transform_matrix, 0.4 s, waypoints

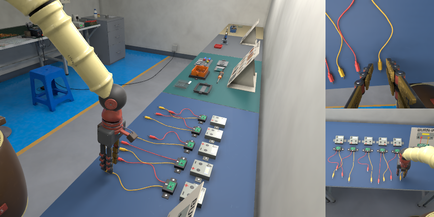R 458 273 55, -11 0 -99, -2 -100 0, 35. Base. Camera 843 -212 639, -32 80 -50, 92 39 5
matrix: 0.994 -0.022 -0.110 0.458 -0.022 -1.000 0.001 0.273 -0.110 0.001 -0.994 0.055; gripper: 0.035
base: 0.000 0.000 0.000

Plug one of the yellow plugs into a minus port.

matrix: 0.994 -0.022 -0.110 0.460 -0.022 -1.000 0.001 0.273 -0.110 0.002 -0.994 0.048; gripper: 0.021
